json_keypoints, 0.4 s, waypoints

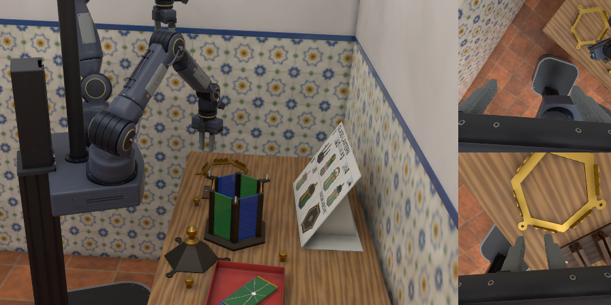R 446 114 116, 0 0 -100, 68 -74 0, 29. L 341 351 471, 0 0 -100, 22 -98 0, 110. Camera -126 -1804 1040, 30 86 -43, 95 -31 4
{"right": {"points": [446.5, 114.4, 235.6, 429.7, 132.0, 115.6, 462.5, 96.3, 115.6]}, "left": {"points": [341.7, 350.8, 591.2, 355.5, 287.1, 471.3, 327.3, 414.0, 471.1]}}

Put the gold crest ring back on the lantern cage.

{"right": {"points": [456.1, 165.6, 194.1, 436.9, 180.5, 74.1, 475.7, 151.5, 74.1]}, "left": {"points": [341.8, 350.7, 591.1, 355.6, 287.1, 471.2, 327.4, 414.0, 471.0]}}
